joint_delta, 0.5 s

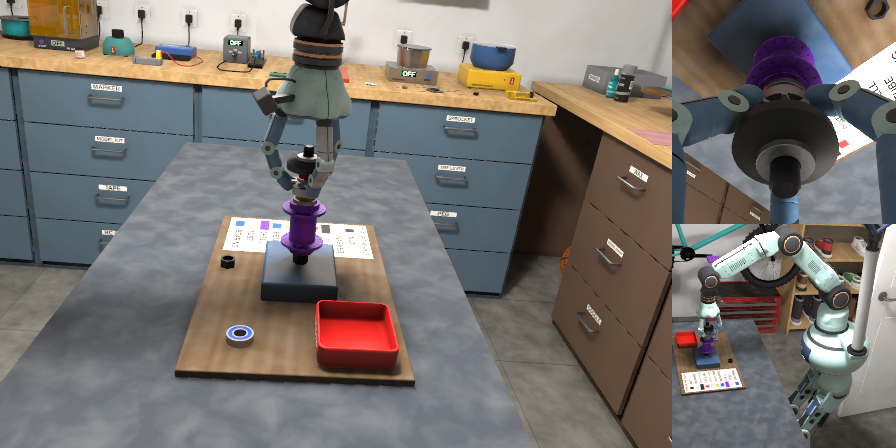R joints -10 35 81 -1 60 -106, 562 95 1016, -1 -1 -100, -44 90 0, 29, tips 0 -22 146, 19 11 146, -20 12 145. Torso joints 304. Base. Camera 606 -622 1271, 0 92 -40, 99 4 9

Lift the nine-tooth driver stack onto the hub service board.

R497459450501591501485t500515493i481489489m518489491
